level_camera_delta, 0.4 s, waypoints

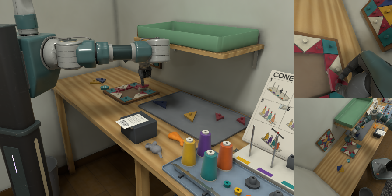R -40 495 1417, 0 100 1, 1 -1 100, 1, tips 15 35 124, 16 57 126, 6 45 63, -10 42 56, -22 42 51. Base. Camera 558, -1 39 92, 100 3 0

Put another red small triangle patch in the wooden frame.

R497500502500499500499t501509497i501492496m500500500r500500500l500500500 B500500500
